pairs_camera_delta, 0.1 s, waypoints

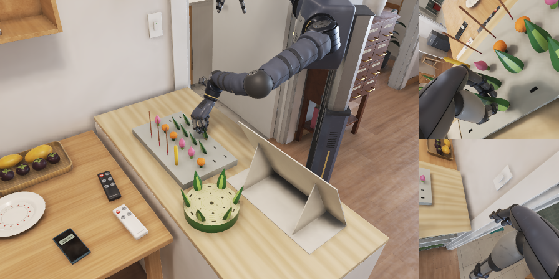R 101 -596 1632, -1 80 60, -100 -5 4, 96, tips 15 -12 123, 21 106 124, 4 106 125, -13 107 122, -28 104 102. L -28 -44 1509, 17 83 53, 81 -42 41, 7, tips 16 -36 124, 23 -58 125, 6 -58 125, -10 -41 61, -22 -40 55. Base. Camera 959, 2 -80 -60

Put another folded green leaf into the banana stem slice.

R: position x=+1 y=+0 z=+0 | L: position x=+1 y=-48 z=-36 grip=-7 thumb thumb_x=+0 thumb_y=-3 thumb_z=-1 index index_x=+0 index_y=+2 index_z=-1 middle middle_x=+0 middle_y=+1 middle_z=+0 ring ring_x=+0 ring_y=+0 ring_z=+0 little little_x=+0 little_y=+0 little_z=+0 | base forward=+0 left=+0 turn_left=+0.0
